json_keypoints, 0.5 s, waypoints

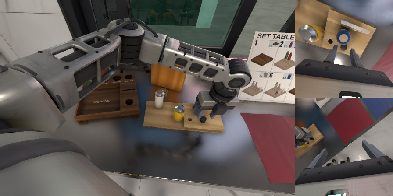R 365 -247 255, 43 0 -90, 0 -100 0, 110. L 475 10 64, 8 5 -100, 54 -84 0, 40. Base. Head 32 47. Camera 107 43 474, 58 37 -73, 54 -84 0
{"right": {"points": [313.4, -247.0, 362.6, 365.3, -182.3, 254.3, 365.5, -312.3, 254.7]}, "left": {"points": [465.1, 3.4, 183.3, 491.3, -15.7, 63.9, 459.0, 35.0, 63.8]}, "base": [0.0, 0.0, 0.000], "head": [0.565, 0.820]}

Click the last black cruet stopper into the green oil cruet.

{"right": {"points": [313.4, -247.0, 362.9, 365.4, -182.3, 254.5, 365.6, -312.3, 255.0]}, "left": {"points": [466.8, 2.7, 158.5, 492.7, -16.6, 39.1, 460.7, 34.3, 39.1]}, "base": [-0.1, 0.0, 0.000], "head": [0.562, 0.818]}
